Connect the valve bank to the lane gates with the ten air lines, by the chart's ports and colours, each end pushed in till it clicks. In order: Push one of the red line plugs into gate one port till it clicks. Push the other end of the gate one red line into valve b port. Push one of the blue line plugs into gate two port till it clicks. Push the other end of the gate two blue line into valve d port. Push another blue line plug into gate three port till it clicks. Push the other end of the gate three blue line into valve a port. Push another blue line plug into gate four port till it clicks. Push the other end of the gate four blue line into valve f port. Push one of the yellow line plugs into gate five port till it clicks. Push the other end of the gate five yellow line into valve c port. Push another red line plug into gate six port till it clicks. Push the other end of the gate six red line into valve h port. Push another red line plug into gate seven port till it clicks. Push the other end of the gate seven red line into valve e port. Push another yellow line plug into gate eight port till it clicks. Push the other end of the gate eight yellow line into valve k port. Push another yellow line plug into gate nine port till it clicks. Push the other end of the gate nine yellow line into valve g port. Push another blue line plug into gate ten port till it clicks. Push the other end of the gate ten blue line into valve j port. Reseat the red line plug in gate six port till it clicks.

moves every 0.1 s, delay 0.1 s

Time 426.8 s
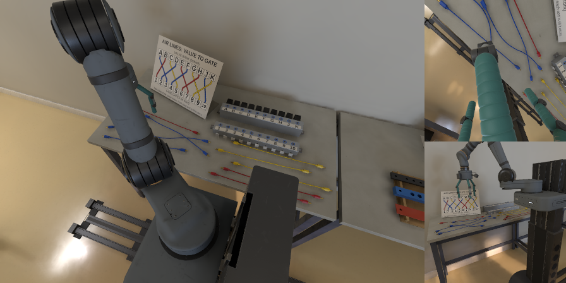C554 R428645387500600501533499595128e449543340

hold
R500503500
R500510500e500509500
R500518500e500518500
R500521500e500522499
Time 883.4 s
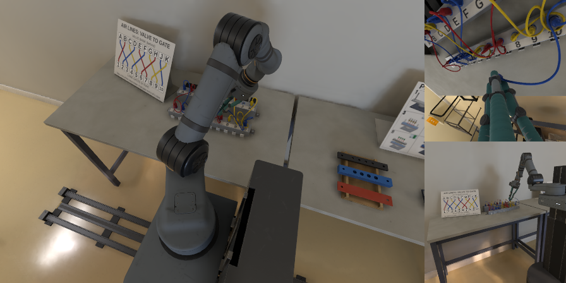C555 R511660410459591509591542500018e512560364

R523494527500496481500
R523496527500496481500
R523499527500496481500
R523500526500496481500
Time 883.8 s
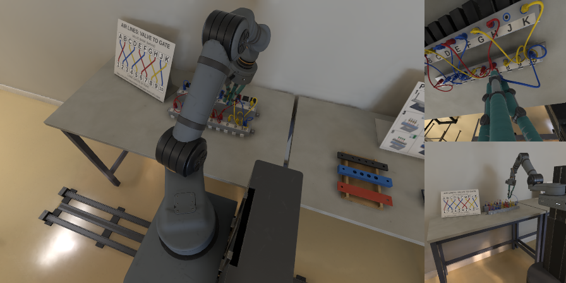C555 R522657422485599507599514506018e506561370

R522502524500496481500
R520505523500496481500
R519507521500495481500
R517509519499495481500
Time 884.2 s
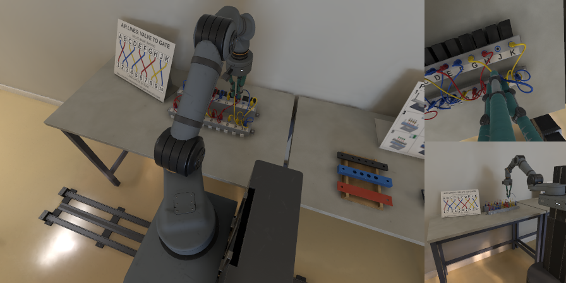C555 R531658432513599507598487512018e500567376

R515512516499496481500
R512515513500496482500
R510519510500497487500
R507520506500498493500
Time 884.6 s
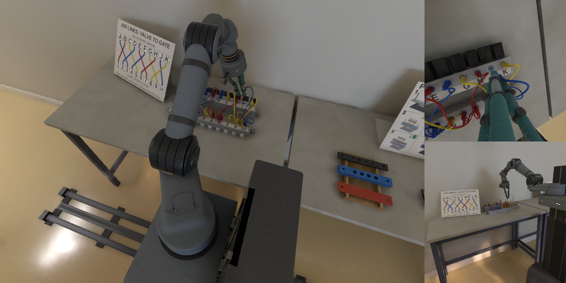C554 R537664439536593507592463517018e494574382

R504513502
hold
hold
hold
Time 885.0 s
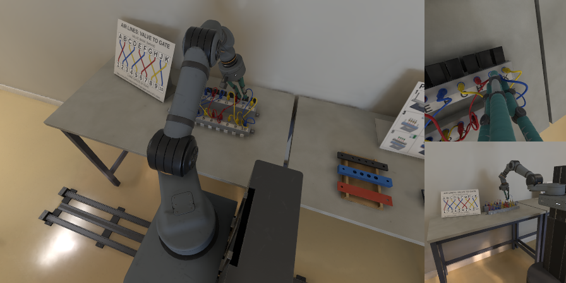C554 R537667440538592508591461518018e493576383

R500501500
hold
R500502500
R499507500499501499500
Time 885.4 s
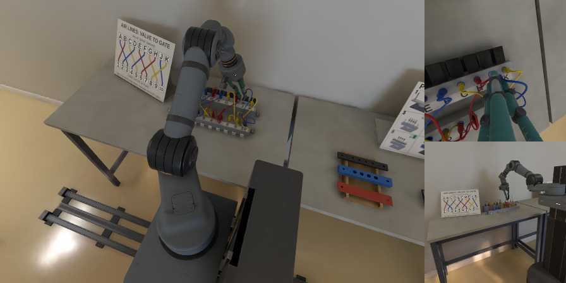C554 R537668440538592508591462518018e493576383

R499512500498501499500
R499511500
R500508499
R500505499
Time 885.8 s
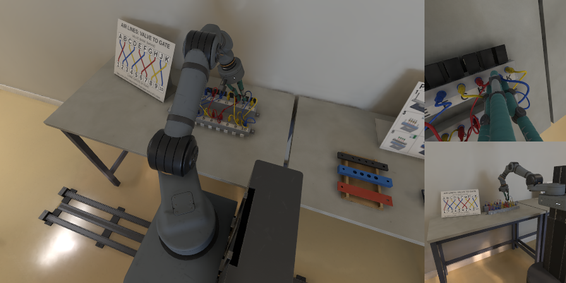C555 R537672439539592505590461518018e493579384

R500506500
R500507500
R500507500
R500506500
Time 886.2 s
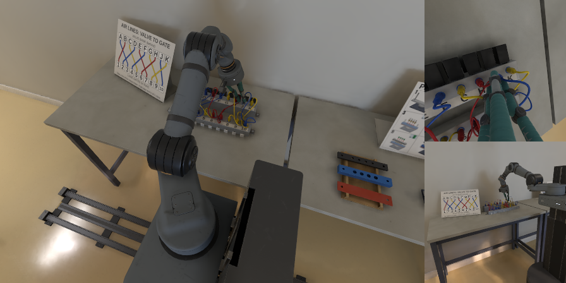C554 R537674440539592506590461518018e493580385

hold
hold
hold
R501501500498500507510
R502499500497500515504
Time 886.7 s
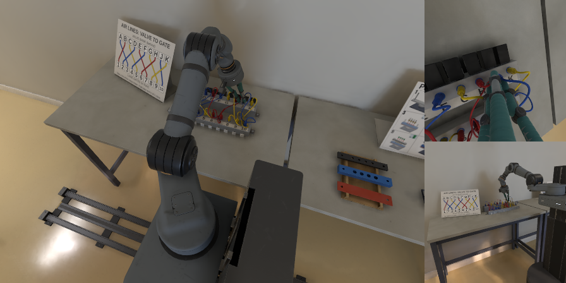C554 R537674440536593505592464518019e496581386

R505500501498500518500
R507500501498500518500
R506501502498500519500
R506501502498500518500
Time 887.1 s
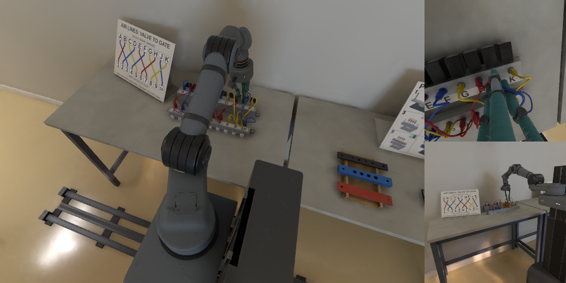C554 R539674440510599501598490519022e511586387

R504501501499499511500
hold
R498499501500500501500
R500500501500501500478
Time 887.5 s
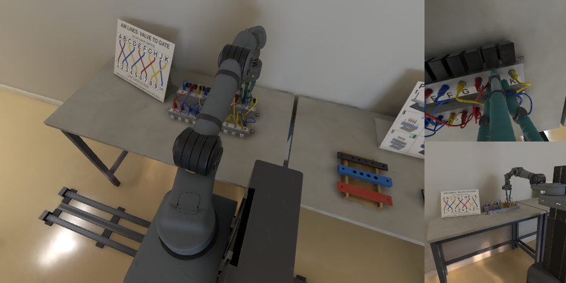C554 R540674440500600499598500519022e518591387

R502501500
hold
hold
hold
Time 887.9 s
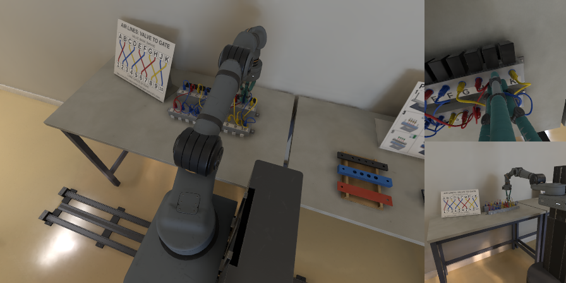C554 R540675440501600500598500519012e517591387

hold
hold
R499503500
R499507500
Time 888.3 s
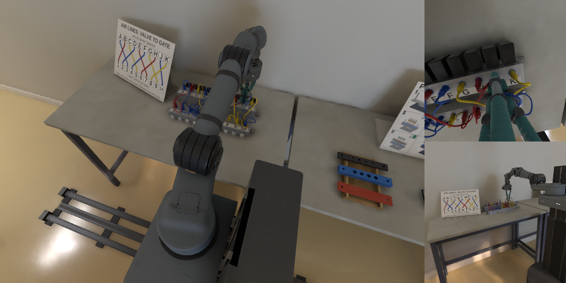C554 R540675440501600500598499519012e517591387

R500510500
R500513500
R500514500
R500513500
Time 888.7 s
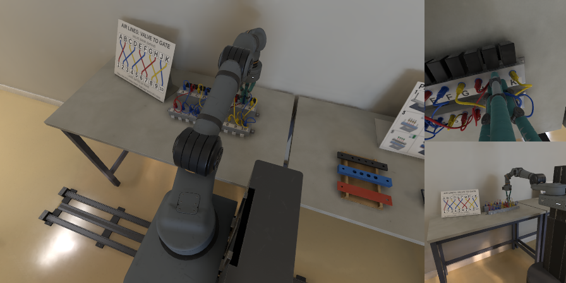C554 R540677441501600500598499519012e518592388

hold
hold
R499507500
R499502500
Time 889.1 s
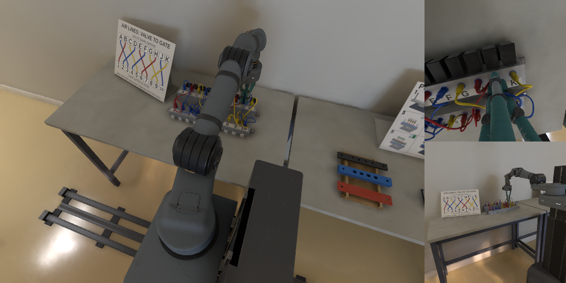C554 R540676441501600500598499519012e517591388

R499500500
R500499500
hold
hold
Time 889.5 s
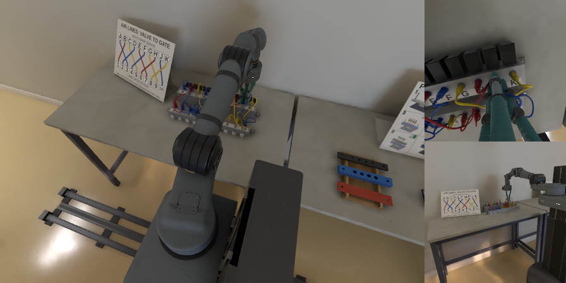C555 R540677440501600500598500519012e517591387

hold
hold
R499498501
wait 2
R499498501501499501515
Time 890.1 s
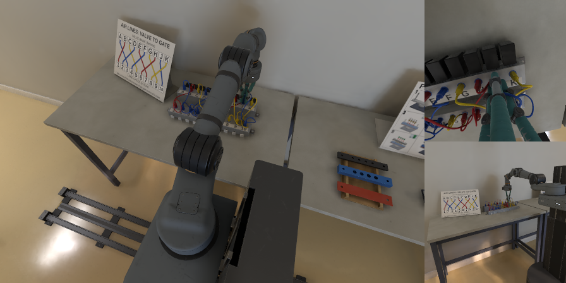C555 R540677440501600499598500519012e517592387

hold
R500498500500500500500
hold
R500501500
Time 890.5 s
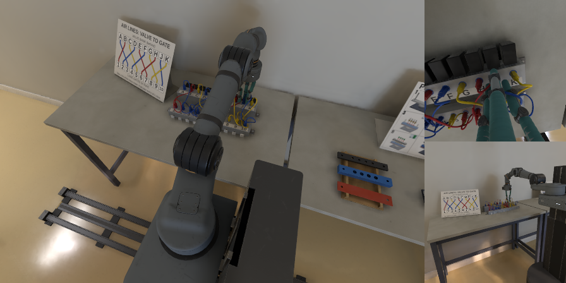C555 R540676440500600500598500519027e518591387

hold
R500498499500500500503
R499484497
R497469493
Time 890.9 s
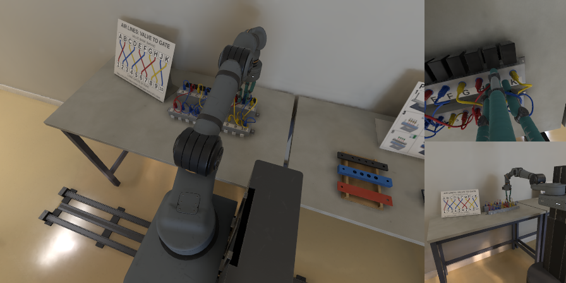C555 R540673440500600500598500519030e517589386

R494463483
R489464474500500500540
R482470467501498499540
R475477463502497499540
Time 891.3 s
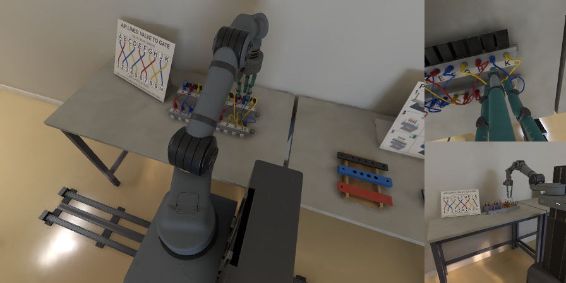C555 R535658430501600502598499521041e510569377

R470482462502497499540
R468485462502497499540
R466488463502497498540
R464491464502496498540
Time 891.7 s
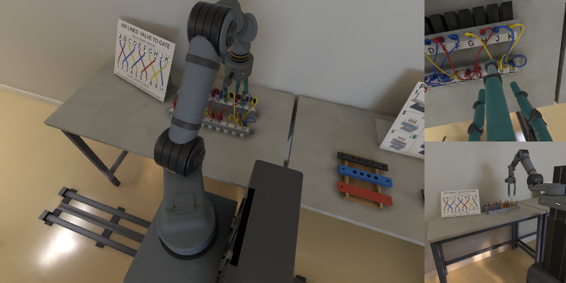C555 R521651413503600508597495525076e496552361

R462493466502496499540
R461495467502497499540
R461496467502497498534
R459498468502496498500
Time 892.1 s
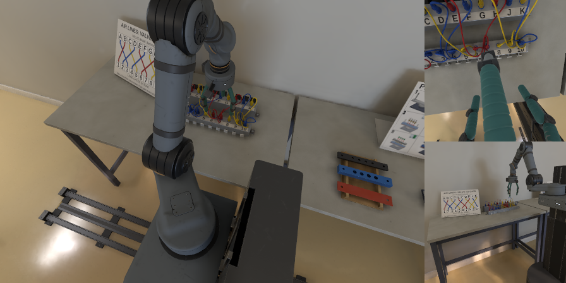C555 R504649399505599513595491530112e481543344

R458500469502495498500
R459501471503495498500
R462502474504495498500
R468502478505494498500
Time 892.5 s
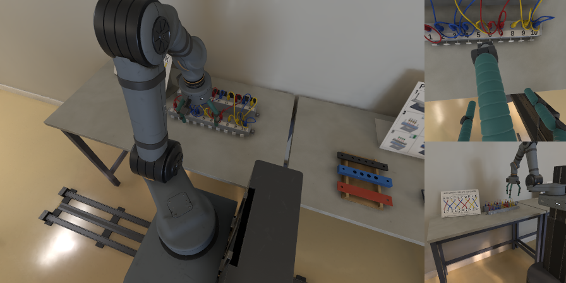C554 R487649386508598520592485536128e468539329

R481501487
R495501496500499500500
R501501501
hold
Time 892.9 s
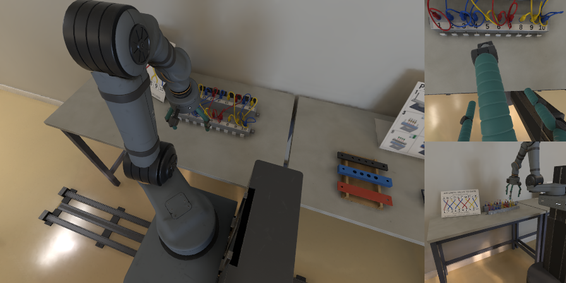C555 R482650383508597523591483539128e464538323

hold
hold
hold
R500501500
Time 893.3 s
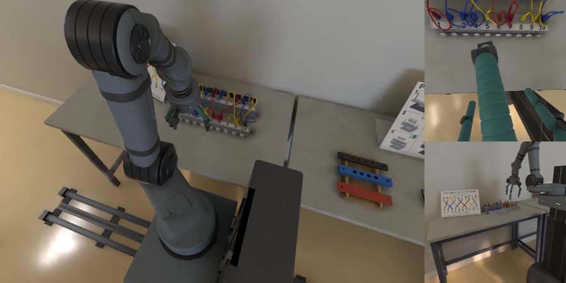C554 R482649383508597523591483539128e464538324

hold
hold
hold
hold
R503499507498493500460
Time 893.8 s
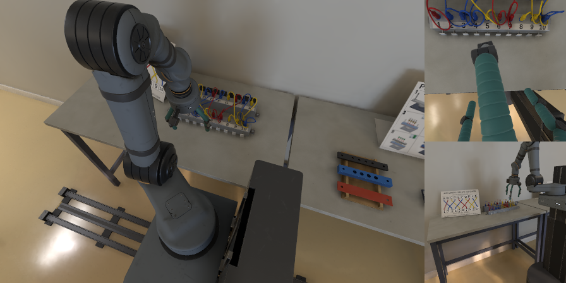C554 R482650383508597523591483539128e464538324

R507499514496486500460
R512500521495484500460
R514501526495484500460
R516502531495483500460
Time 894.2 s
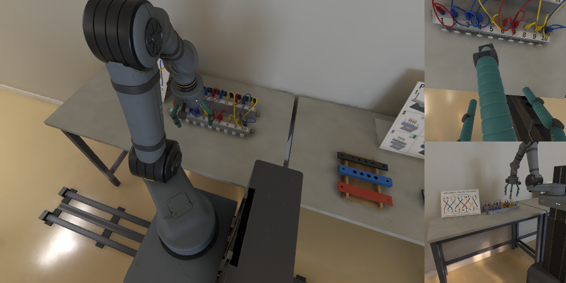C555 R485649389505598518581486557113e471540334

R517503535495483500460
R519506537496484500460
R519509537496484500460
R518513535496484500460
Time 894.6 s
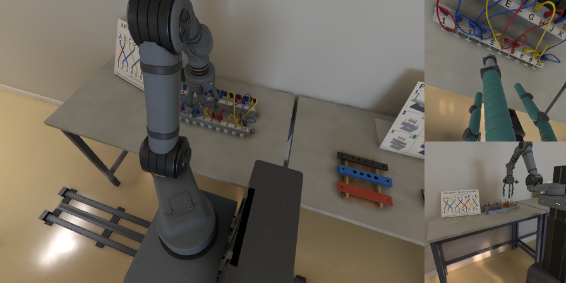C555 R493651405501599510564491577078e481546353

R517518533497484500460
R515524529497484500466
R513528524497484500500
R509531516497487499500
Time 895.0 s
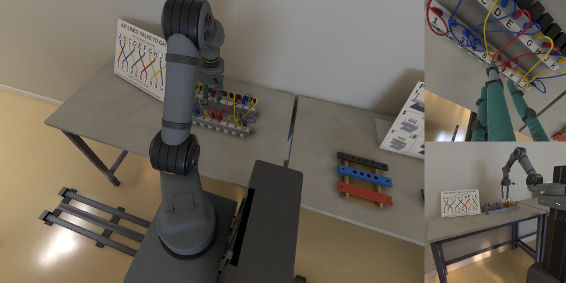C555 R500660418500600502542498591041e489557370

R505530509499492499500
R501518504500496500500
R500505501501499500500
hold
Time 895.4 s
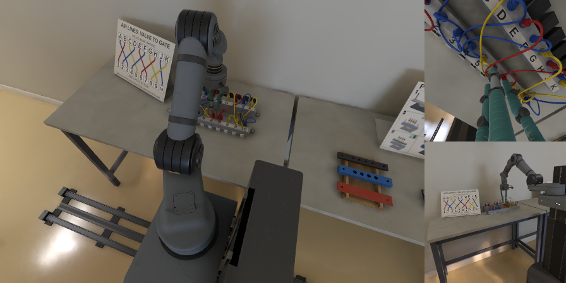C555 R502670422500600499532501595030e491563376

hold
R500508499
R501517499501500500496
R501521499
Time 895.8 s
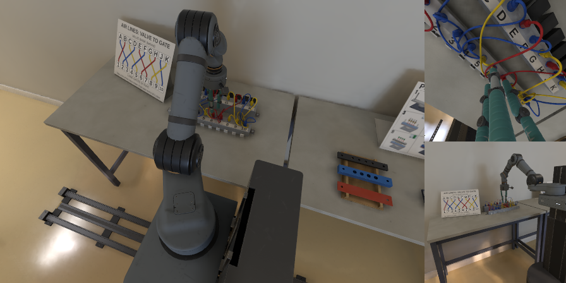C554 R503672422500600500532500595030e491564377

R500519500500500500496
R499516500
R499512500500500500496
R500508500
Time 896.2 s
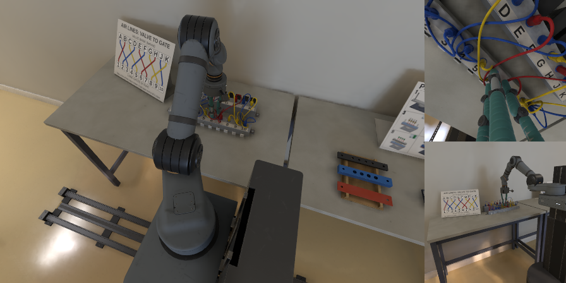C555 R503680422500600500532500595024e492568379

hold
hold
R500501500500500500479
hold
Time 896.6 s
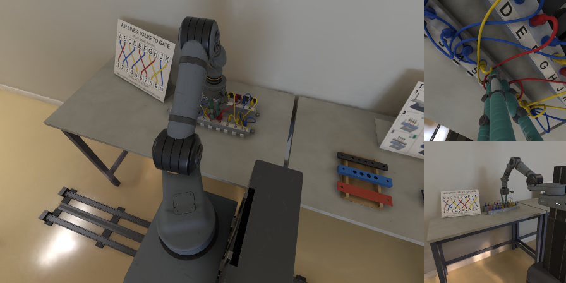C554 R503682422500600500532500595021e492568380

R501501499
hold
hold
hold
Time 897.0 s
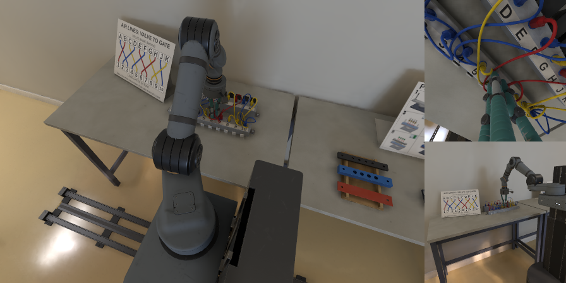C555 R502682422500600501532499595014e492568380

hold
hold
R501497497
R501493497
R501488497
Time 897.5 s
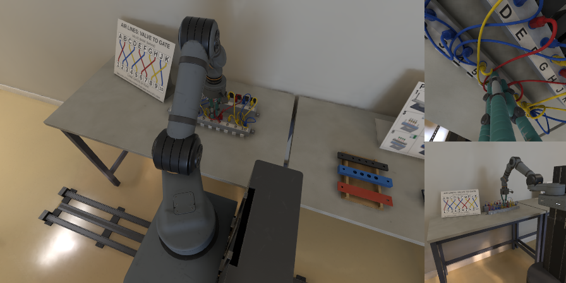C555 R502681422500600501532499595013e492568379

R501484497
R501484497
R500486500
R500492501
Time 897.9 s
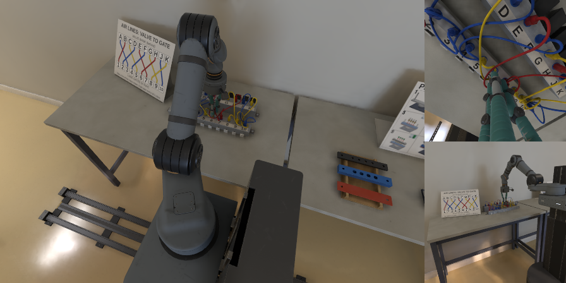C554 R503675422500600501532499595013e491564377

R500497501
hold
R500500500
R500500501
R502500508501500500500
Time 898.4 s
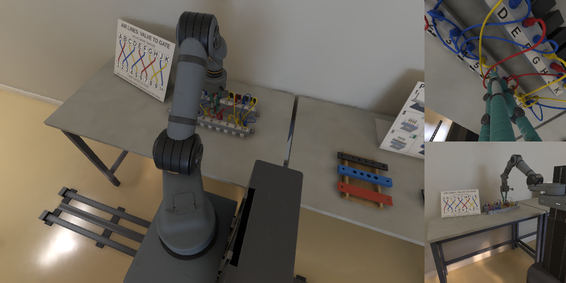C555 R503674422500600500532500595013e491564377

R504500515
R505503515501500500500
R505506512
R503509507
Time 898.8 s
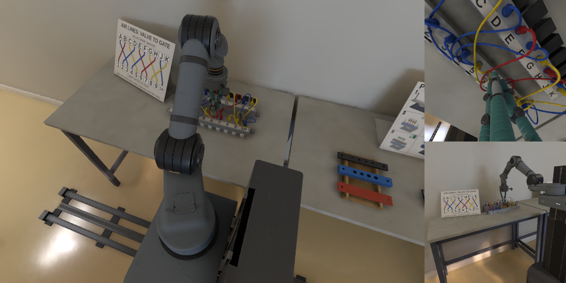C555 R504675427500600501532499595013e493568380

R501510503
R500507501
hold
hold
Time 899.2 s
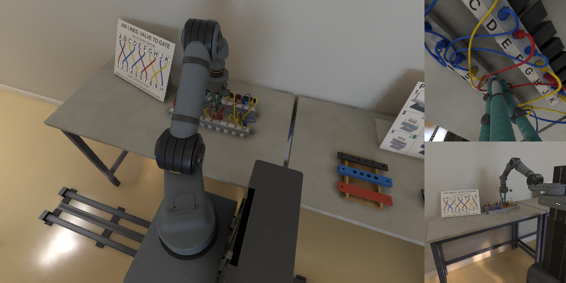C555 R505678428500600502532498595013e493570381

hold
R497500494
R494501489
R492500486
